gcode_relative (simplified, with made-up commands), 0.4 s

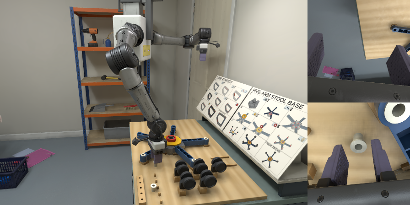R 260 -526 883, 1 0 -100, -50 87 0, 36. L 470 130 1311, 0 0 -100, 0 -100 0, 94. Base. Camera 403 -1315 1406, -19 94 -29, 98 20 1

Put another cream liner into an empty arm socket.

T1 G91 G1 X-0.3 Y0.3 Z-11.4
